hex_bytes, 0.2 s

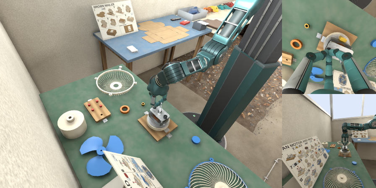R 100 573 527, -1 100 -1, 54 -1 -84, 0, tips 0 -6 152, 6 3 152, -6 4 152. Base. Camera 1479, 3 69 72, 100 -5 0

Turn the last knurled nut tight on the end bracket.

7EB7FF7B48187EECD2FFF80078D84088084D86778084D867800800800
